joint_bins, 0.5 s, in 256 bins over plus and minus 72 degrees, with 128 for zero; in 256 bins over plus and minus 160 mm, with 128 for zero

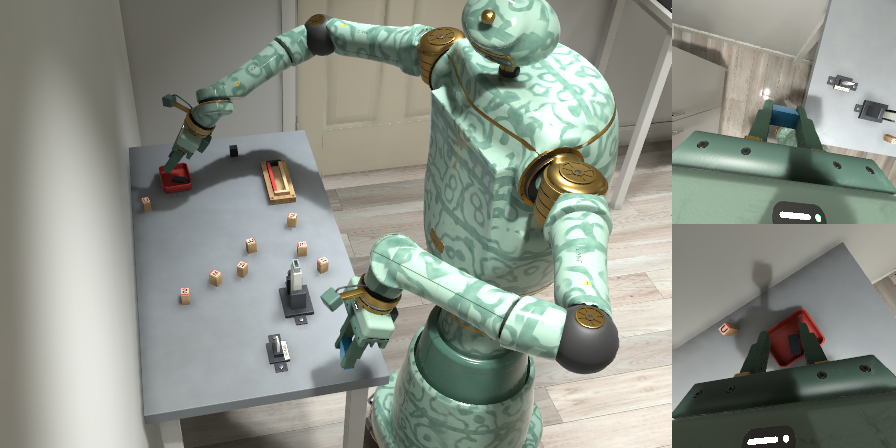R joints 82 59 -97 74 -136 55 44, 610 -492 68, 50 -23 -83, -43 -90 -1, 41. L joints 97 66 -93 124 -133 91 26, 456 278 190, 33 -4 -94, -11 -99 1, 31. Torso joints 362. Base. Camera 787 1063 1205, -27 -70 -65, -94 33 3

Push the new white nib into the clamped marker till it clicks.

142 125 124 159 116 157 138 94 128 128 128 128 128 128 128 3 129 128 128 128
